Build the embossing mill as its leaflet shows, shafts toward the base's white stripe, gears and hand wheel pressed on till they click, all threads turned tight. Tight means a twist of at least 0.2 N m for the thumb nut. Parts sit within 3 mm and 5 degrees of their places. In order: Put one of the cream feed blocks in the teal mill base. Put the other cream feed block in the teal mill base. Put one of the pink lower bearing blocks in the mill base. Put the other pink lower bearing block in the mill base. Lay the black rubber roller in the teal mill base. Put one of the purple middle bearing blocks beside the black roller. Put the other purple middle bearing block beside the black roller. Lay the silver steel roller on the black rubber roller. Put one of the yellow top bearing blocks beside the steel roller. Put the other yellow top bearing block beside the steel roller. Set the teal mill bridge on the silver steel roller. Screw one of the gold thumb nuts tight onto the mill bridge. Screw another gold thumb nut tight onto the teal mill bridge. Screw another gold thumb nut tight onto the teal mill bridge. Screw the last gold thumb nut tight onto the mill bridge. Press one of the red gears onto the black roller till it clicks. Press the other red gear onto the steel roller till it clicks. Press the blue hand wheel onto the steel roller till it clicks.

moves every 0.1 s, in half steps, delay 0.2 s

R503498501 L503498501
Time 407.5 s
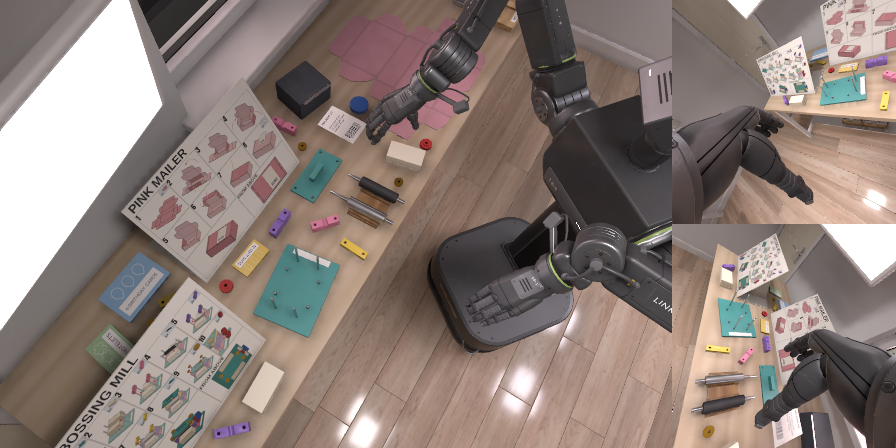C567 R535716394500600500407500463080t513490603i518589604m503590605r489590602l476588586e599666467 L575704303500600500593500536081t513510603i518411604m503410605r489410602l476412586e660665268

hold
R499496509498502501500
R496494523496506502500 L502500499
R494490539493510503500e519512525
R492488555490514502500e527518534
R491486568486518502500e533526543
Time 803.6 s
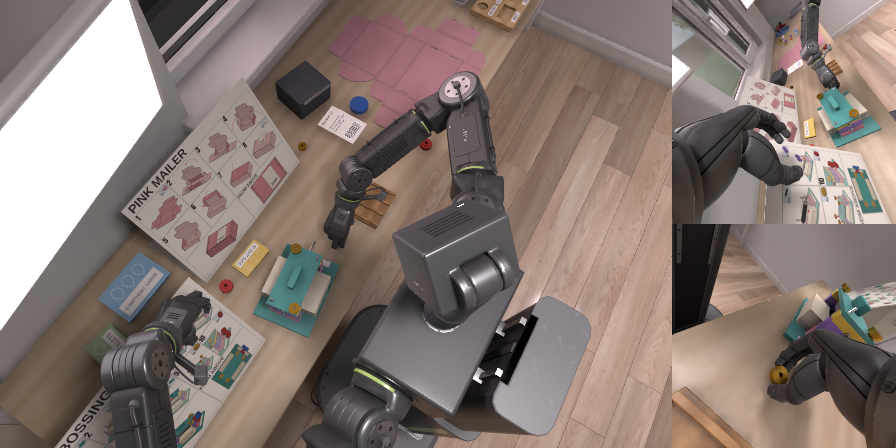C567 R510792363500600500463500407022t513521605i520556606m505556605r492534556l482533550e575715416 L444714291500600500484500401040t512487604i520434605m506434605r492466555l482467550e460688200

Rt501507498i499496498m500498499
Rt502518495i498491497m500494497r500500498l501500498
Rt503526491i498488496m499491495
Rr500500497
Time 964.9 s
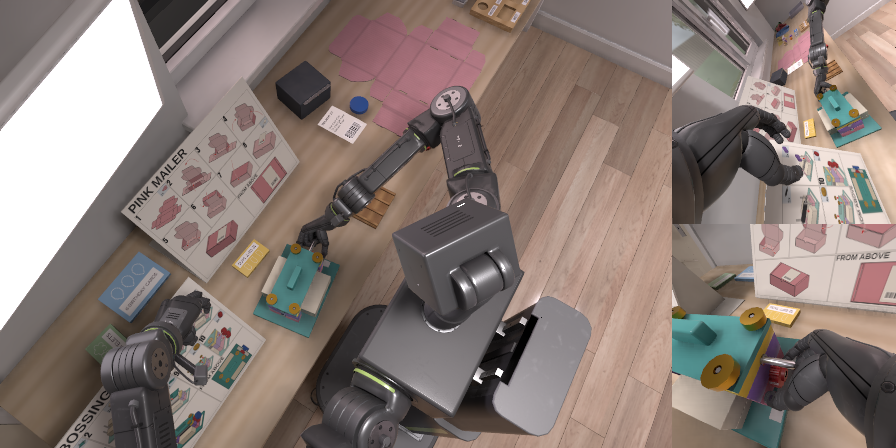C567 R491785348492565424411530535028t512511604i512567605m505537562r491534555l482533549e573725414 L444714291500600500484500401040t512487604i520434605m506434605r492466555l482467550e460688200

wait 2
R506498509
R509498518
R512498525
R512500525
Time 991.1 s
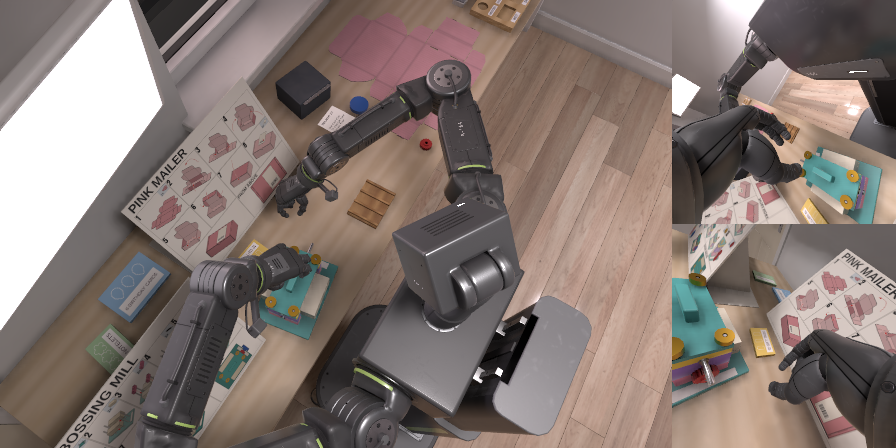C567 R479764368505599484402501479010t513523604i513555605m506537562r492534555l482533550e564706416 L484711312499600507421503439034t513484604i520438605m505437605r492466555l482467550e452671224

R492494507513488505500 L503472490
R497496503505494502500 L502488495497492499500
hold
hold
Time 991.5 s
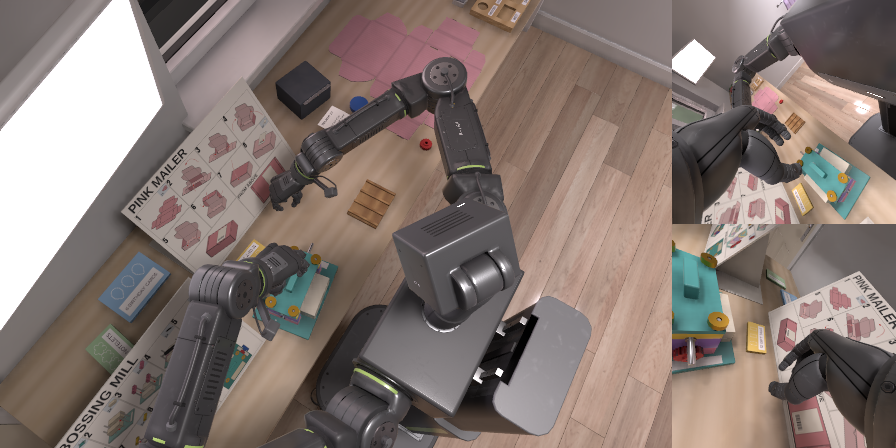C567 R476762372500600500407500464010t513523604i513555605m506537562r492534555l482533550e561704416 L484702308500600501435500424034t513484604i520438605m505437605r492466555l482467550e457667219

hold
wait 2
B498498500
B494492500
B487484500
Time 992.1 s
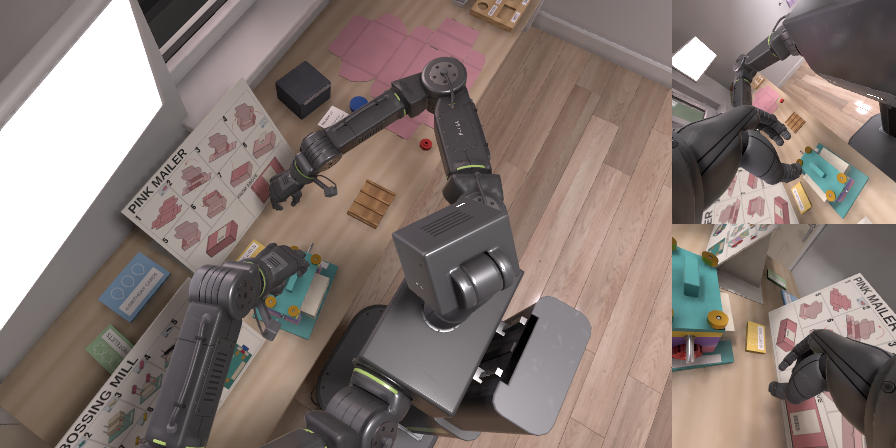C567 R475762372500600500407500463010t513523604i513555605m506537562r492534555l482533550e561704416 L484702308500600500436500423034t513484604i520438605m505437605r492466555l482467550e457666219

B480476500
B474468500
B469461500
B464456500
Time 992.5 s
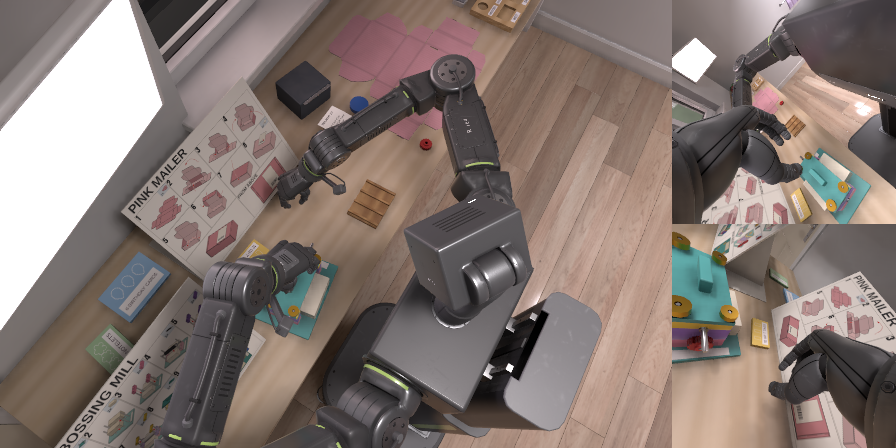C567 R482762374501600500407501463010t513523604i513555605m506537562r492534555l482533550e569704419 L491702310500600500436500423034t513484604i520438605m505437605r492466555l482467550e465666222

B461452499
L502498499 B459449499
B458448500
B458448500
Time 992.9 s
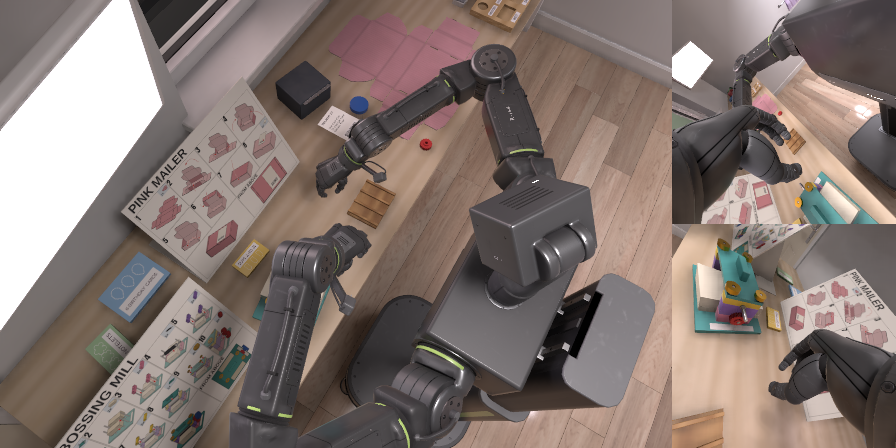C567 R505762383500600500407500463010t513523604i513555605m506537562r492534555l482533550e591704427 L514702319500600500436500423034t513484604i520438605m505437605r492466555l482467550e487666230

B460450500
B462453500
B466458500
B470463499
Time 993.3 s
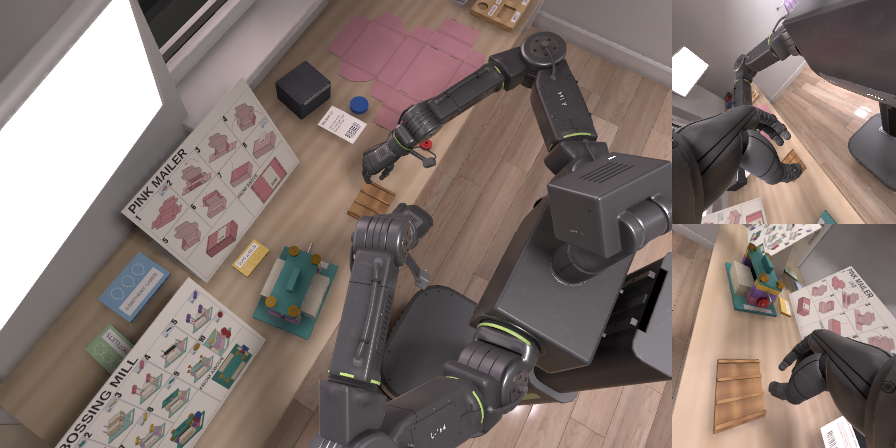C567 R533762393500600500407500464010t513523604i513555605m506537562r492534555l482533550e618704437 L541702329500600500436500423034t513484604i520438605m505437605r492466555l482467550e514667240

B476470499
B482478500
B488486500
hold
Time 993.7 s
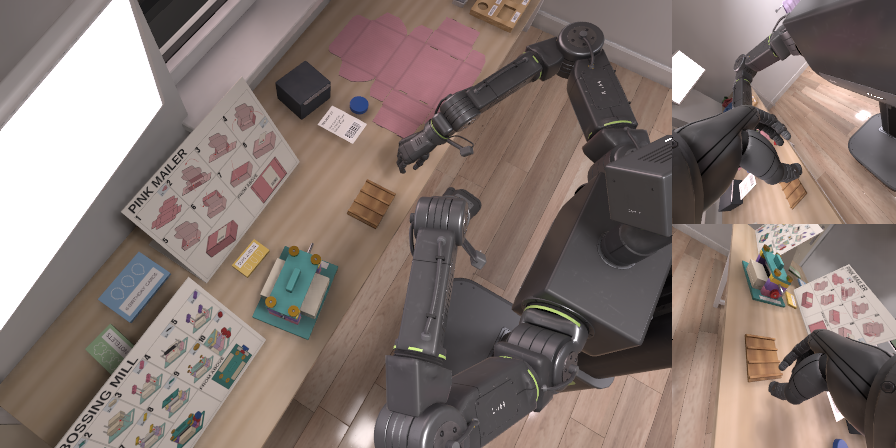C567 R553762400500600500407500464010t513523604i513555605m506537562r492534555l482533550e638704444 L561702336500600500436500423034t513484604i520438605m505437605r492466555l482467550e534667247

hold
hold
hold
hold
